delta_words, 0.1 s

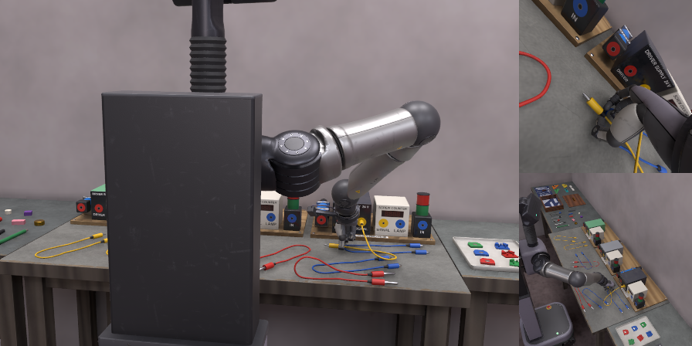R 228 470 1372, 0 100 0, 27 0 96, 7, tips 14 25 91, 15 54 91, 5 36 62, -9 34 55. Base. Camera 469, 0 19 98, 100 -1 0

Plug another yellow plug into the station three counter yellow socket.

R right 1 close 1t500503500i500497500m500500500r500500500 B500500500
